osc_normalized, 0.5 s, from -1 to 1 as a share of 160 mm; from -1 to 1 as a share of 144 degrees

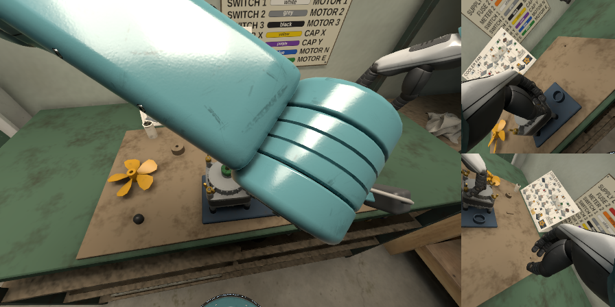R 499 -289 202, 0 0 -100, 71 71 0, 24, tips 15 28 125, 23 66 126, 6 67 126. L 367 -57 129, 0 0 -100, -100 -2 0, 7, tips 15 -36 125, 24 -58 125, 7 -59 126. Base. Head 0 48. Camera 199 -1 400, 67 0 -74, 0 -100 0

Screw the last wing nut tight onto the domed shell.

[0.000, 0.000, 0.000, 0.000, 0.000, 0.000, 0.50, 0.000, 0.000, 0.000, 0.000, 0.000, 0.000, 0.000, 0.000, 0.000, -0.089, 0.054, 0.004, 0.000, 0.000, -0.269, 0.86, 0.000, 0.000, 0.000, 0.000, 0.000, 0.000, -0.004, 0.014, -0.006, 0.000, 0.000, 0.000, 0.000, 0.000]
